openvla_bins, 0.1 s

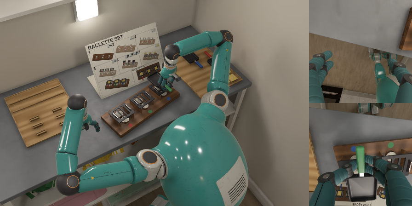R 62 -86 1769, -8 63 77, -76 46 -46, 10, tips 0 -13 145, 12 14 146, -12 14 146. L -303 152 1511, -2 65 76, 73 -51 45, 115, tips 0 67 145, 12 -66 146, -12 -65 146. Base. Camera 1431, 4 -65 -76

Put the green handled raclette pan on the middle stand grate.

116 139 120 129 127 127 0 128 128 128 128 128 128 128 128 128 128 128 128 128 128 128 234 128 128 128 128 128 128 128 128 128 128 128 128
